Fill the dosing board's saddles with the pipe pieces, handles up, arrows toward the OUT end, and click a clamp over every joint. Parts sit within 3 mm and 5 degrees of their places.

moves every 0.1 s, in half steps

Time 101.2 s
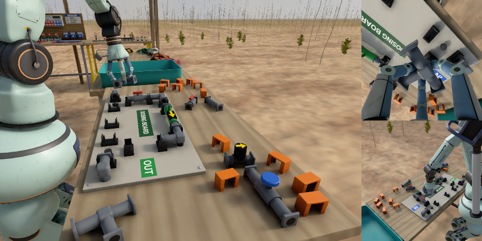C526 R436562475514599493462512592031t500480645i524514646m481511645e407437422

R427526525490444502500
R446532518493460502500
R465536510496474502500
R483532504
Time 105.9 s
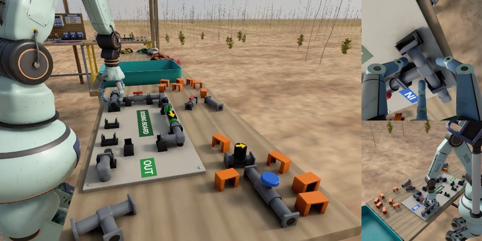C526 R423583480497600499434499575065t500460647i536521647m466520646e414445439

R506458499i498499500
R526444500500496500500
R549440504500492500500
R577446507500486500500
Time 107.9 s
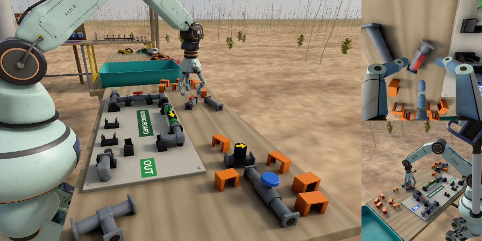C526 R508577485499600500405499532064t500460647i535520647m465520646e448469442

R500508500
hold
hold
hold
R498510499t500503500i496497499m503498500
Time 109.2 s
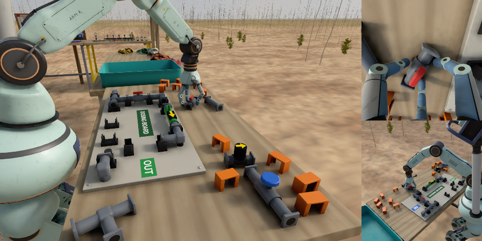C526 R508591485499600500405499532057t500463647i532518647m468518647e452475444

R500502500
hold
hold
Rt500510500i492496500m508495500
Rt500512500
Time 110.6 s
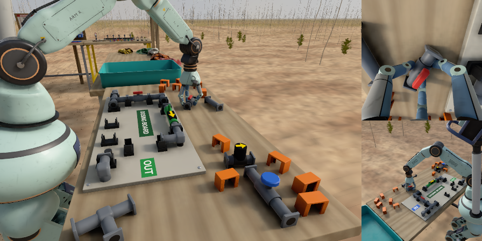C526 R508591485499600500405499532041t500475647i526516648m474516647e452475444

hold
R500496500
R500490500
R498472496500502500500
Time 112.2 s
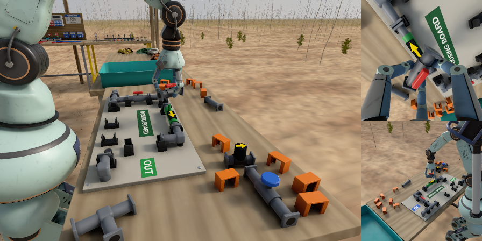C526 R487561432493600506437491578041t500474647i526514647m474515647e426442413

R456498383498534506500
R456506383496534507500
R457512386496534507500
R458520390499532507500
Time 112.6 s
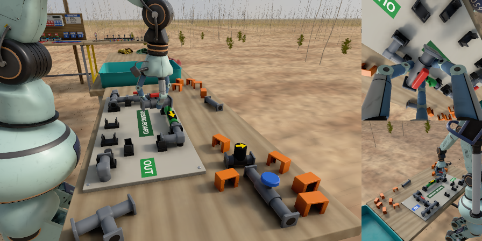C526 R477562407490599507460490591041t500474647i526514647m474515647e420439407

R462530398498530506500
R471540422496524505500
R483544452497514503500
R492538478497506503500
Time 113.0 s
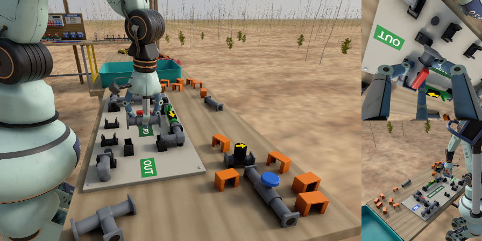C526 R470569390489599509476489597041t500474647i526514647m474515647e424440402

R498526493
R498514499
R500504500
hold
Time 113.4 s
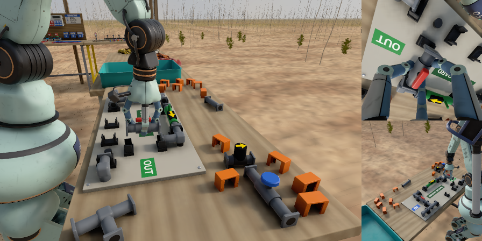C526 R470573389488599508477490597041t500474647i526514647m474515647e427442401

hold
hold
R497502500507502498500
R497506500512502495500
R497510497514502493500
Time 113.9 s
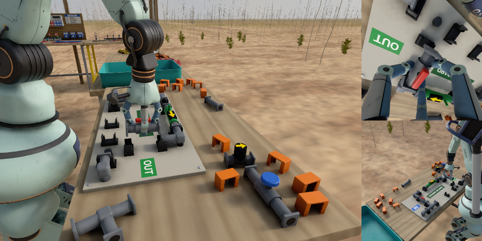C526 R470573390489599511478487597041t500474647i526514647m474515647e427442400

R497514497512502492500
R498518496509502492500
R500522497508500496500
R503518497504500498500
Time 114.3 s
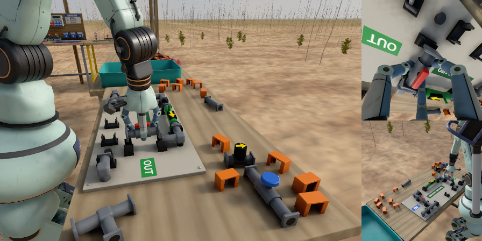C526 R469577389494598520478479595041t500474647i526514647m474515647e430443398

R505512497
R504506498496500499500
R504504498490500502500
R506504502485500506500
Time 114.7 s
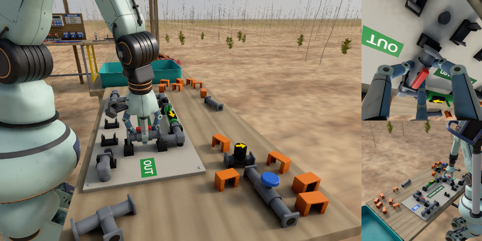C526 R470579389494598517478482596041t500474647i526514647m474515647e432444398

R505504504481500507500
R502506504482498506500
R499510504486498504500
R497518503490500497500
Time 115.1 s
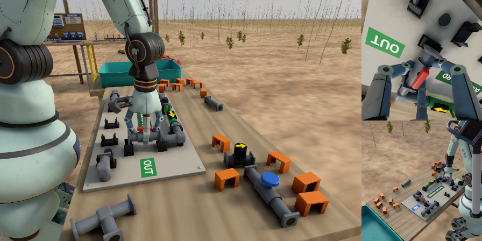C526 R471580389490599506478492597041t500474647i526514647m475515647e433444401

R496522502495500491500
R496516502499500489500
R496510502499500489500
R499506502
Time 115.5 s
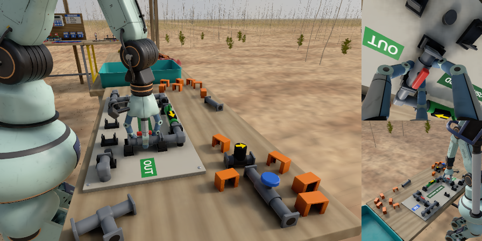C526 R470584390497600503478497597041t500474647i526514647m475515647e433445401

R500502500500500497500
Rt500506500i493491497
Rt500509500
R500502500t500512499
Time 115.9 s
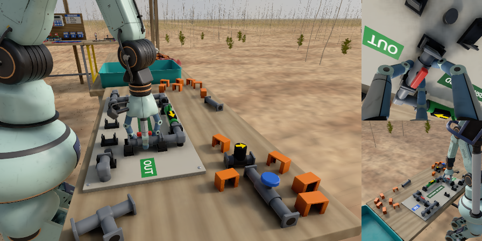C526 R470585390498600502477497597041t500473648i526514647m475514647e433444401

Rt500515497m507492497
Rt500519493
Rt500520491
Rt500508496i495493498m505493498
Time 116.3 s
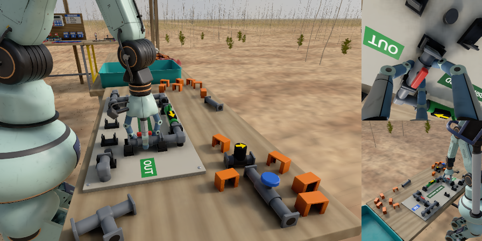C526 R470585390499600502478498597041t500474649i526514647m475515647e433444401

Rt500502499i498497499m502497499
R499502502t500498501i501500500m499500500
R497502503t500497501i503501500m497501500
Rt500495500i505502500m495502500
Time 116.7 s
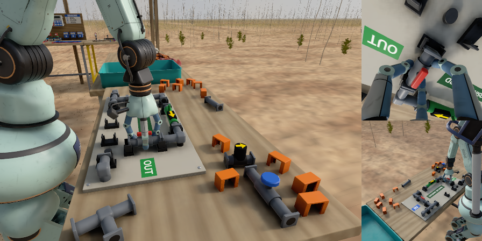C526 R470585390499600502477497597044t500471649i527515647m473516647e433444401

R500502503t500487498i511506499m490505499
R500500503t500490497i511506499m493504499
Rt500496498m497502500
R499498502t500502499i499500500m502499500
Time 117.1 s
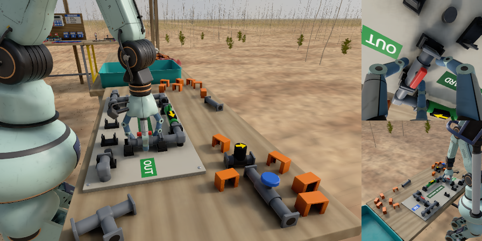C526 R470585391498600502478497597065t500461647i537521647m466520647e433444402

R499496502i494497500m503498500
R500490500
R500474500t500501500
R501454498
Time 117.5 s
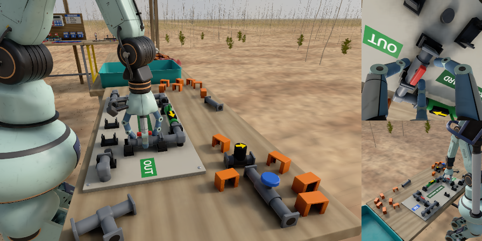C526 R470583391498600502477497597058t500463647i532519647m468518647e430443402

R511436496500498500500
R526426493500496500500
R558428486500492500500
R590436479500488500500
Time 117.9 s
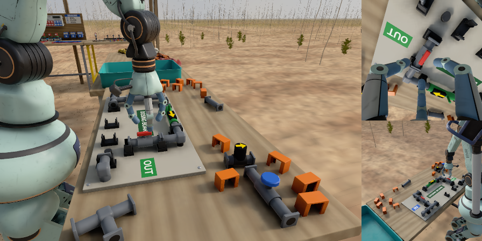C526 R476567389499600502474497597057t500464647i531518647m468518647e421439403

R608454473499484502500
R618468470498482499500
R621480470498482499500
R622490469498484499500
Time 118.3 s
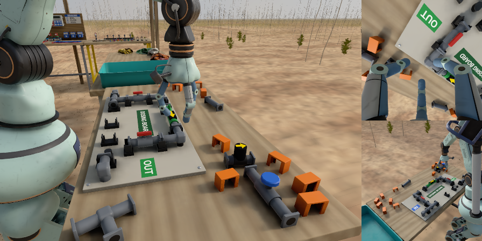C526 R501559383498600501462498593057t500464647i531518647m468518647e434445400

R625502468500482497500
R624510470500482497500
R615522471500484497500
R605536473500486497500
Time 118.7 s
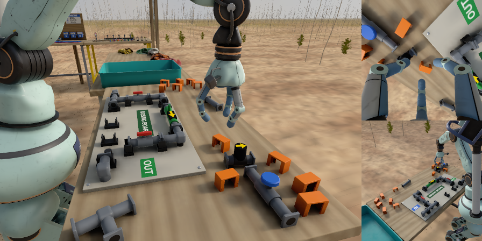C526 R527561376498600501451498587057t500464647i531518647m468518647e453459394

R575544482500490497500
R545548490500494497500
R518538497
R506526499
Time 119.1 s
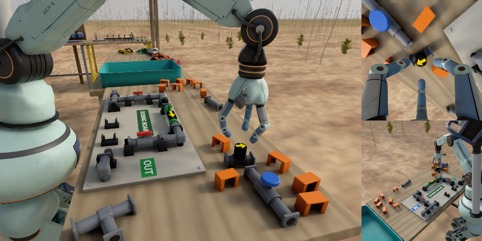C526 R539570373499600501446498584057t500464647i531518647m468518647e462471391

R500514500
R500506500
hold
hold
R500508500t500505500i496497500m504498500
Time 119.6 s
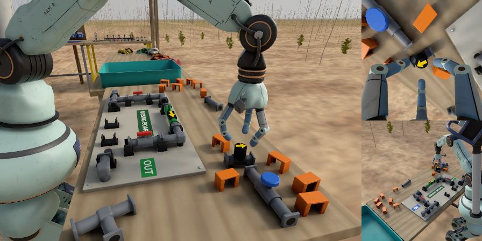C526 R539572373499600501446499584057t500464647i531518647m468518647e463471391

R500516500500498500500
R500526500t500505500i496498500m504498500
R500532500t500505500i495498500m504498500
R500534500499500502500t500505500i496498500m504498500
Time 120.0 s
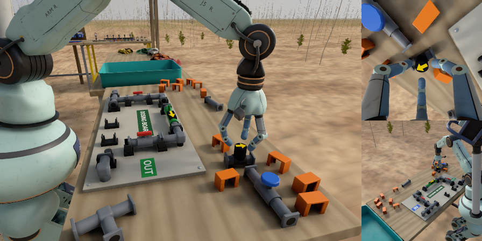C526 R539577373499600501445499584046t500470647i527515647m473516647e464474391

R500530500t500505500i496498500m504498500
R500520500t500505500i496497500m504498500
R499512502t500505500i496497500m504497500
R499506502t500505500i496497500m504497500
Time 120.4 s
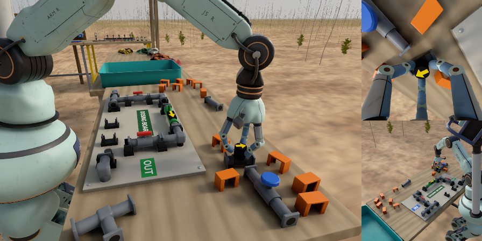C526 R539582373499600500445499584034t500476647i522512647m477513647e466476391

R500504500t500505500i495498500m504497500
Rt500501500i495498500m502499500
Rt500505498i494497498m506497498
Rt500512494i485491492m516491492
Rt500520490i476486485m525485485
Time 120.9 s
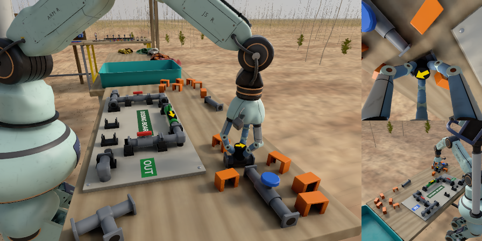C526 R539582373499600500445499584027t500480646i519511647m480512646e466476391

Rt500518491i478487486m523487486
hold
hold
R500496500t500518491i477487486m523486486
R499490502t500519491m524486486
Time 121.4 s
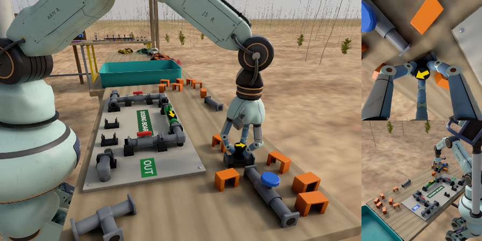C526 R539582373499600500445499584026t500480646i518510646m480511646e466476391

R497472503500502500500t500519490i476487485
R494452511500504500500i476486485m525485485
R481432529501512498500t500520490
R466422550501522498500i475486484m526485484
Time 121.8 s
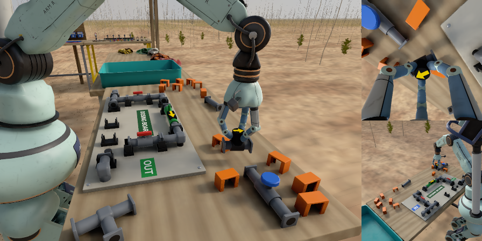C526 R536570377500600501451499587026t500480646i518510646m480511646e461469393

R454426568503530500500
R447436583506536499500
R442450592506538499500
R439460592504540501500
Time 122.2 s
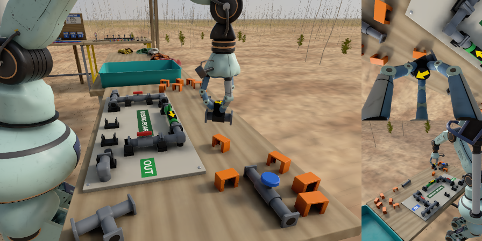C526 R524558396502600503476497597026t500480646i518510646m480511646e448455401

R438468594506540502500
R439474595507540501500
R438480597507542501500
R437484595506542502500
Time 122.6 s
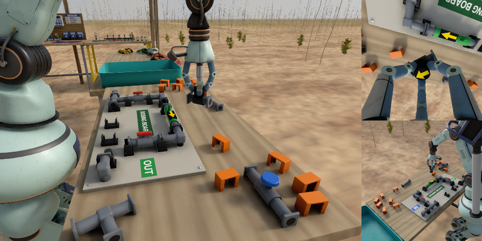C526 R511552417503600507507493599026t500480646i518510646m480511646e435446408

R438488597506542502500
R437492598507542504500
R437496598507542504500
R438500597507542504500
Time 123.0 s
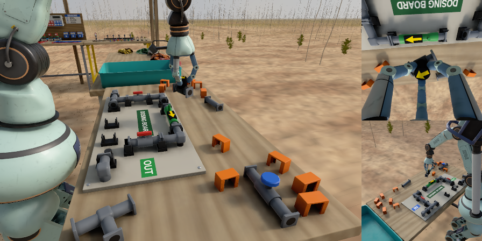C526 R497551438504599509538490592026t500480646i518510646m480511646e424441413

R438506597509542502500
R438512597509542502500
R441520594509540505500
R444528586509536505500
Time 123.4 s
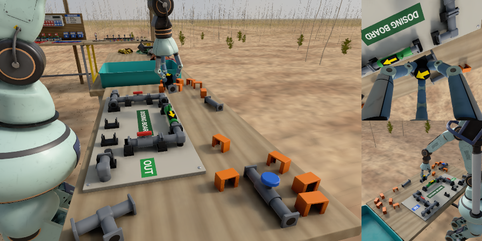C526 R484554459506599513564486575026t500480646i518510646m480511646e419440417

R461538563506526502500
R476542542503518503500
R489536519
R498524506
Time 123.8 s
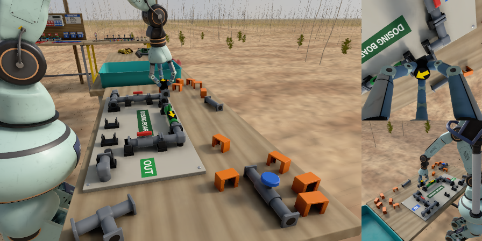C526 R479562466506599514573486567026t500480646i518510646m480511646e421441421

R500514500503500500500
hold
hold
hold
hold
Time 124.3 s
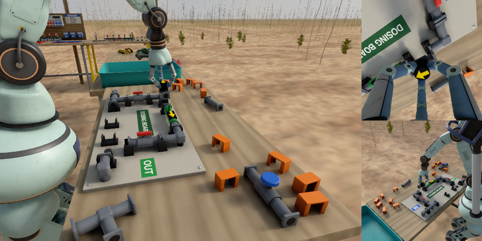C526 R479563467506599515573485567026t500480646i518510646m480511646e422442421

R501506498
R503512500502498501500
R504520498
R504524498
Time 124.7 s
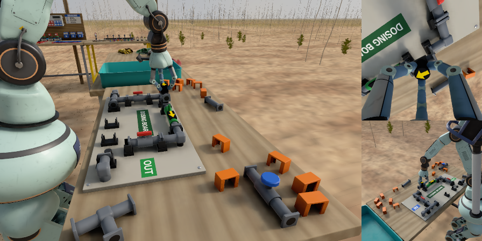C526 R480566466506599516572485568026t500480646i518510646m480511646e424443422

R500520497497500497500
R498516499492500494500
R492514504486502489500
R488514508483502486500
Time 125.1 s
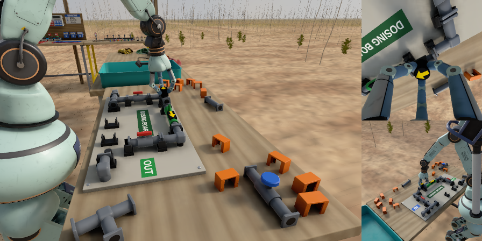C526 R479570466512599508572486568026t500480646i518510646m480511646e424444424

R489510507486502489500
R493506502
R501504496502500507500
R506504492510498516500
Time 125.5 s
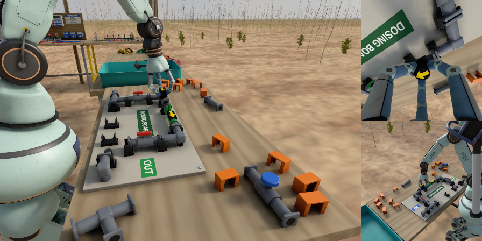C526 R478572466511599506572488568026t500480646i518510646m481511646e424444426

R508506494514498517500
R508510496513498513500m525484484
R507516501502500510500
R506520508491500508500
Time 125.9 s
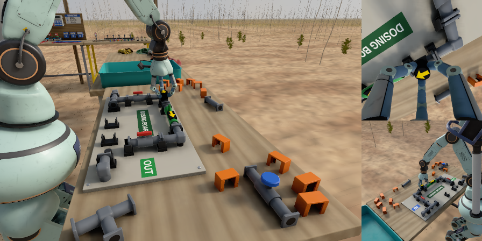C526 R479574466502599511573491568026t500480646i518510646m480511646e429447426

R504518511483500504500
R504512511482500503500
R502506507489500501500
R500502503496500499500
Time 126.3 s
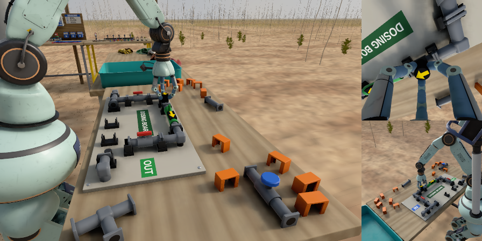C526 R480576468500600500572500569026t500480646i518510646m480511646e432450431

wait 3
Rt500510495i486492493m513491493
Rt500501500i499500500m501500500
R500500500t500498500i502501500m498501500
Rt500496500i503502500m497502500
R500500500t500489500i509505500m491505500
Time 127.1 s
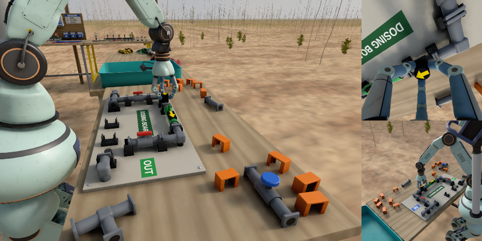C526 R480576468500600500572499569033t500476646i521512646m477513646e432450431

R500498500t500485500i512508500m488507500
R500496500t500489500i509506500m492505500
R500490500t500495500m497502500
R500476500
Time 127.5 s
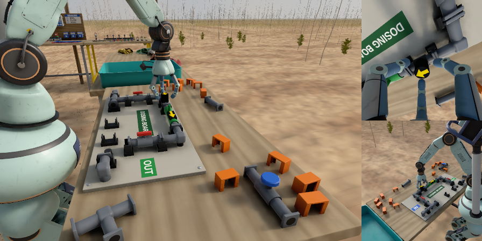C526 R480575468500600500573499569056t500464646i531518646m468518646e432450431

R500460500
R507450501500502500500
R517446504500504500500
R544454513500508500500
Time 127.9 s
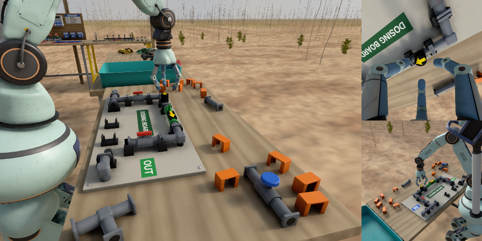C526 R483564469501600501574499567056t500464646i531518646m469518646e428446428

R573464522499512502500
R595476527499518502500
R609486531500520500500
R612500531501520498500
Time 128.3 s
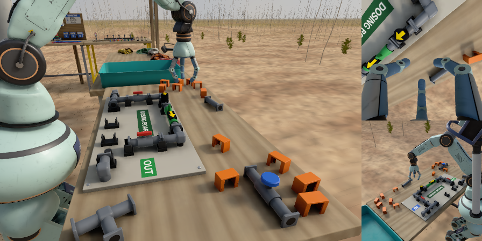C526 R504559475500600500582500557056t500464646i531518646m469518646e437454432

R612510531501520498500
R611520532500520500500
R609532531501520498500
R596548528501518498500
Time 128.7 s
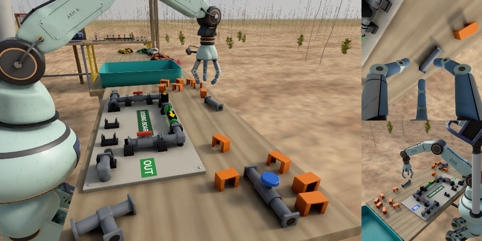C526 R528565481499600500590501544056t500464646i531518646m469518646e454473438

R580560522501516498500
R553560515501510498500
R526554509
R510540503500502497500
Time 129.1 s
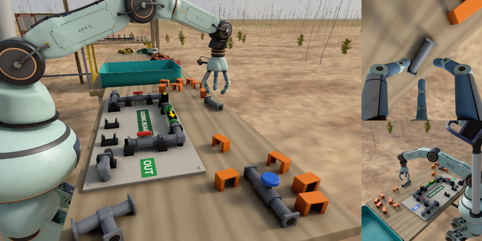C526 R537577484499600500592501538056t500464646i531518646m469518646e464492442

R502526501
R499514502
R500506500
hold
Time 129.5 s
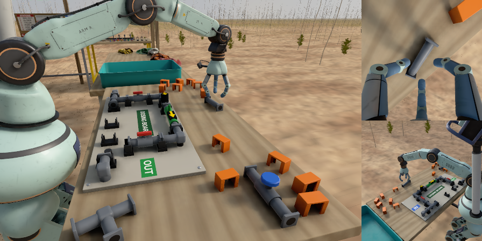C526 R537579484500600500593500538056t500464646i531518646m469518646e464493443

hold
hold
R500510500t500503499i497498499m504498499
R502522501t500512497i486492496m514492496
R500534503t500505499i494496499m506497499
